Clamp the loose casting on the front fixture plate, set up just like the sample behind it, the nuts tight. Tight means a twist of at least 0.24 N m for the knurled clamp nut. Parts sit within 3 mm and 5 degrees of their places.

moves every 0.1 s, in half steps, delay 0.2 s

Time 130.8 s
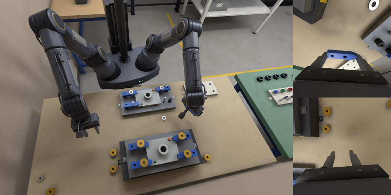C559 R438679299508597478405501470046e410583378 L573681342527593525432500574094e551595399

R417500431493504499500 L457484524500462500500
R415500433493504499500 L457484524500462500500
R414502432493504499500 L457484524500462500500
R413502429493504499500 L457486524500462500500
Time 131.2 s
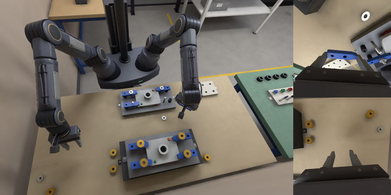C559 R419679284508596474404500474046e407588371 L563678348519593532414500551094e548593401

R418502430493504499500 L457486524502462501500
R415502430491504498500 L457486524502462501500
R415506430491504498500 L455488523500462500500
R418518433493506499500 L455490523500462500500
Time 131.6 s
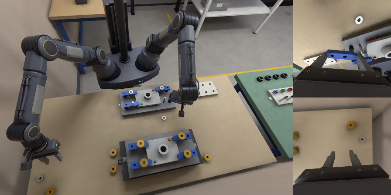C559 R400680268508595469403500476046e402597361 L554676352509593536403500524094e546590403

R426532439493504499500 L455490523499462502500
R447548457 L457494524500462500500
R465558474496502499500 L458500523500464500500
R486548489497502500500 L472510516500478500500
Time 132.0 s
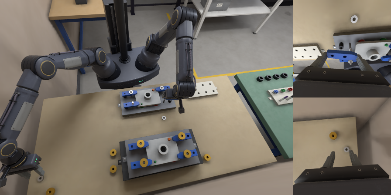C559 R385684255508593465402500479046e396612351 L545674356499593537400500499094e544587407

R497530497 L487516510
R503516503 L495512506
hold
hold
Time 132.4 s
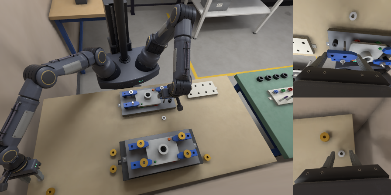C559 R380696251508593464402500480046e394620346 L538677360493593537402500481094e543586408

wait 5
L503498503
R505496504 L505500504
L505500504
hold
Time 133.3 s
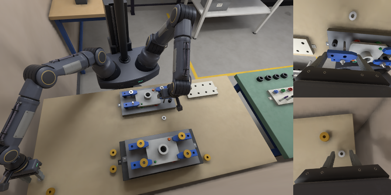C559 R380696251508593464402500480046e394620346 L538677360493593537402500481094e543586408

hold
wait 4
R502498504 L502500501
R503500505 L502502501
R502504504 L502506501
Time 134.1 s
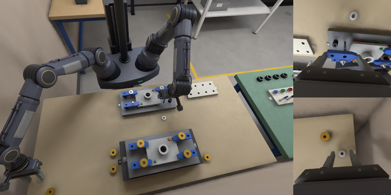C559 R380696251508593464402500480046e394620346 L539677360493593537402500481094e543586408

R500506503 L502508504
R500508503 L502508504
R503506503 L500508503
R503506503 L502508501
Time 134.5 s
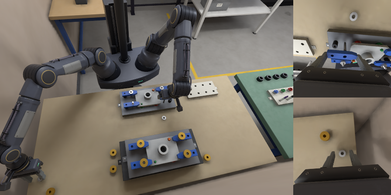C559 R380697252508593464402500480046e394620346 L539679360493593537402500481094e543587407

R500506503 L502508501
R500508503 L502508501
R502508501 L500506503
R503508503 L502508504
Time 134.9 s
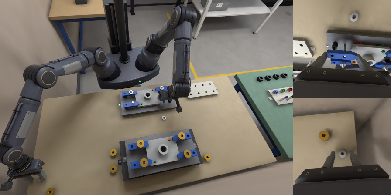C559 R381699252508593464402500480046e394621346 L539681360493593537402500481094e544587406

R500506503 L502508504
R500506503 L500508503
R500504503 L502508501
R500496503 L502498501
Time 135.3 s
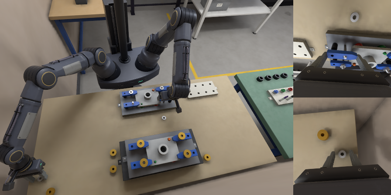C559 R381701252508593464402500480046e394622346 L539684360493593537402500481094e544588406

hold
hold
hold
hold
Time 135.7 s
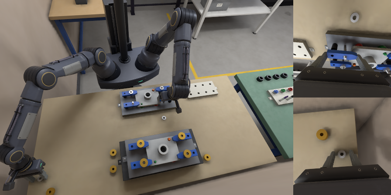C559 R380702252508593464402500480046e394622345 L539684360493593537402500481094e544588405

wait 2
L500496503
hold
L500498503499498502500
L500502503
L500504503500500500500
L500506503
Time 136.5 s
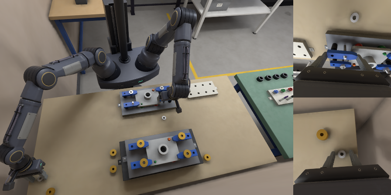C559 R380702252508593464402500480046e394622346 L539684360492593536402500480094e544588406

L500506503
L500506503
L502506501
L502506501
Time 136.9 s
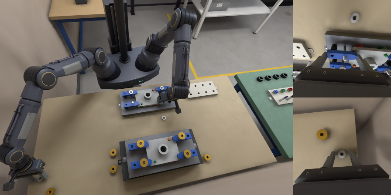C559 R380702252508593464402500480046e394622346 L538686360493593537402500481094e544588405

L502506501
L500506503
L500504503
L502498501
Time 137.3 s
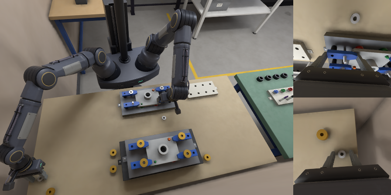C559 R380702252508593464402500480046e394622346 L538687360493593536402500481094e544589404

L500498503
hold
hold
hold
hold
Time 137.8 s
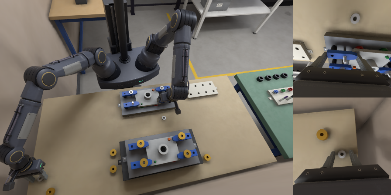C559 R380702252508593464402500480046e394622345 L538687360493593536402500481094e544589404

L502498504500500500512
R500498503
R500500503500502500500
R500500503500502500460 L502500501
R503500503500502500460 L502500501
R503498503500500500460
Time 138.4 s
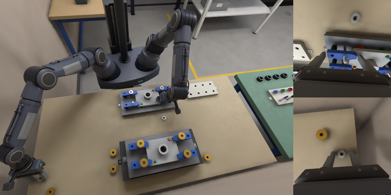C559 R380702252507593464402500481046e394622345 L538687360493593536402500481106e544589404

hold
hold
hold
hold
R500498503499500502460
